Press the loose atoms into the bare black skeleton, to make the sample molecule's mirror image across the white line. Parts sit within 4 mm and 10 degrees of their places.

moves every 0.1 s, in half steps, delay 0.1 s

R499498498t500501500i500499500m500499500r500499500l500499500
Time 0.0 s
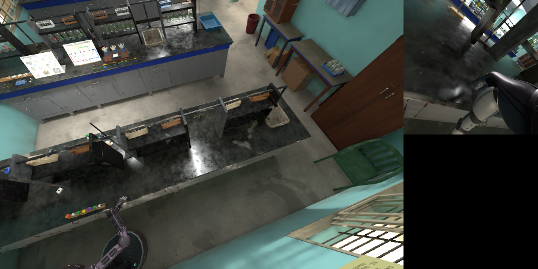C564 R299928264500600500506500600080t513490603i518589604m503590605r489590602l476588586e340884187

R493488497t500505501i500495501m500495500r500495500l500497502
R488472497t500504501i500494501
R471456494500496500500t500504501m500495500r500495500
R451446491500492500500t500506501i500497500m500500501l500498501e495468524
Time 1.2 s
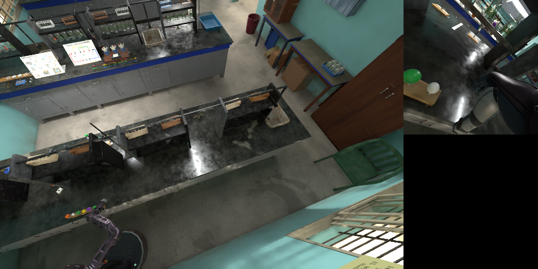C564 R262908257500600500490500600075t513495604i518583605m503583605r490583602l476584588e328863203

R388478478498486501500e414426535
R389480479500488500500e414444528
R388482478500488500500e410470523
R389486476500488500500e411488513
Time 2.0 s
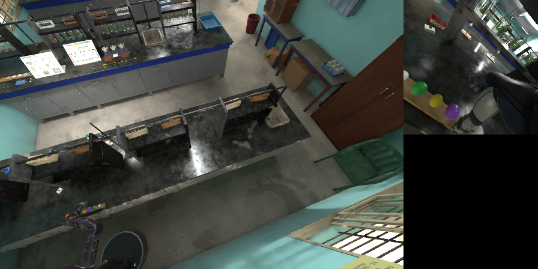C564 R219902249500600500474500596075t513496604i518583605m503583605r490583602l476584588e293849212

R445516488
R467520492500496500500
R485516496
hold
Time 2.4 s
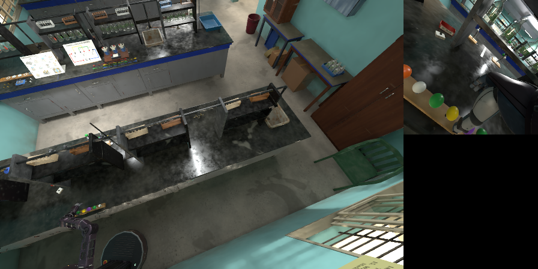C564 R209906247500600500469500595075t513496604i518583605m503583605r490583602l476584588e283852211

R499502498
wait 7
R499498496
hold
hold
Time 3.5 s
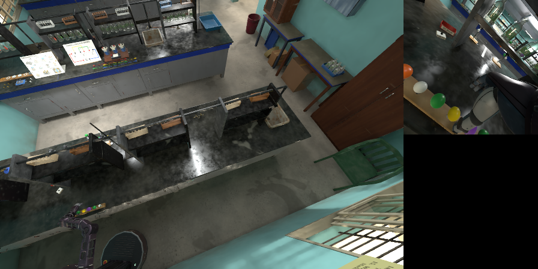C564 R208906247500600500469500595075t513496604i518583605m503583605r490583602l476584588e282853211

hold
R503514493t500505500i500495500m500496500r500495500l500497501e504528499
R506532488l501495503e509544499
R508550487501502502500t500505500m500495500r500495500e508550497
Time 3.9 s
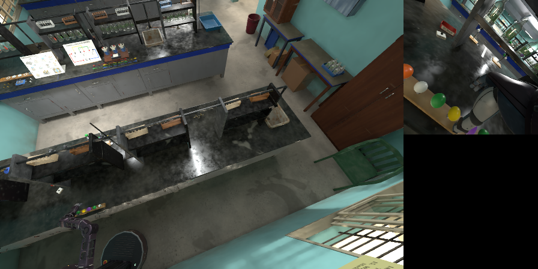C564 R208907247500600500469500595073t513496605i518582606m503583605r490583602l476583588e282854211

R506556488t500501500i500501500m500500499e506544495
R503560490t500510501i500495501m500497500e503556490
R501564492t500501500i500500499m500499500r500499500e501560487
R502560496t500510500i500495500m500497500e499560486
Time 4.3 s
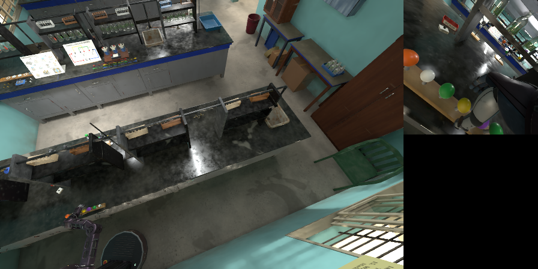C564 R210918245499600500470500595064t513502605i518579606m503579605r490578602l477579590e284864210

R502556496t501517499i500491500m500495500e498556484
R500544497t500497499i500501500m500499500e498542487
R500534497502500499500
R499520498i500506500
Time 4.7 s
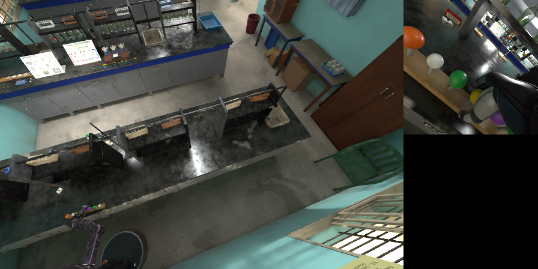C564 R210929244499600500470500595045t513515605i518571606m503575605r490577602l477578590e284875207

Rt500494500i500502500
hold
Rt500506500i500496500m500495500r500495500l500493502
Rt500505500l500491501
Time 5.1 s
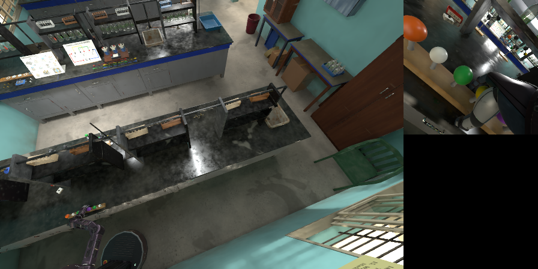C564 R210931244500600501470499595062t513502604i518577606m503576605r490577602l477579590e283876206

Rt500505500m500495500r500495500l500492501
Rt500505500i500497500m500495500r500495500l500495500
Ri500496500m500495500r500495500l500495500
Rt500504500m500495500r500495500l500495500
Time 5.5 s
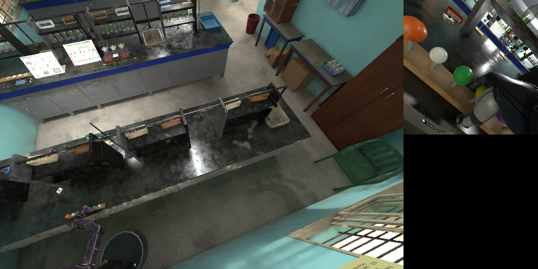C564 R210931244500600501470499595051t513508604i518573606m504571605r490571602l477569592e283876206

Rt500504500i500496500m500495500r500495500l500495500
Rt500504500i500496500m500495500r500495500l500495500
Rt500504500i500496500m499500500r500495500l500495500
Rt500504500i500495500m500501500r499500500l500495500
